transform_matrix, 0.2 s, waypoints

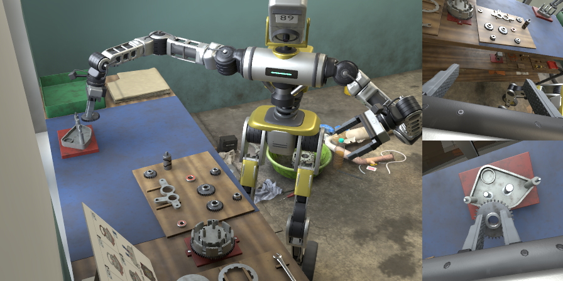R 314 -698 994, 18 -26 -95, -82 -57 0, 27. L 397 256 1070, 24 -78 -57, -91 -39 16, 110. Base. Camera 1705 242 1864, -81 -26 -53, -30 95 -2
right matrix: 0.538 -0.823 0.184 0.314 -0.781 -0.568 -0.260 -0.698 0.319 -0.004 -0.948 0.994; gripper: 0.027
left matrix: 0.350 -0.906 0.239 0.397 -0.480 -0.393 -0.785 0.256 0.804 0.160 -0.572 1.070; gripper: 0.110
base: 0.000 0.000 0.000

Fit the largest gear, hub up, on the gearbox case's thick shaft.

right matrix: 0.560 -0.807 0.190 0.310 -0.763 -0.591 -0.262 -0.742 0.324 0.001 -0.946 0.999; gripper: 0.001
left matrix: 0.351 -0.906 0.239 0.396 -0.480 -0.393 -0.785 0.256 0.804 0.161 -0.572 1.070
